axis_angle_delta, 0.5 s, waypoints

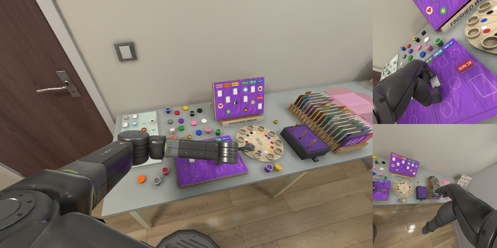R 365 -320 583, 0 0 -100, 100 0 0, 96, tips 15 -12 123, 21 106 124, 4 106 125, -13 107 122, -28 104 102. L 471 40 21, -2 -1 -100, -85 -53 2, 16, tips 16 -25 106, 17 -68 107, 6 -43 73, -10 -40 64, -21 -39 59. Base. Head 20 46. Camera 75 26 644, 64 24 -72, 35 -94 -1

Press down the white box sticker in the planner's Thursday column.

right position: 0.0 0.0 0.0
left position: 0.0 0.0 -0.1; rotation: -1.00 -0.02 0.04 0.1; gripper: 2.4; thumb: 0.0 0.5 0.0; index: -0.1 -0.6 0.0; middle: 0.0 0.0 0.1; ring: 0.0 0.0 0.1; little: 0.0 0.0 0.0
base: 0.0 0.0 0.0
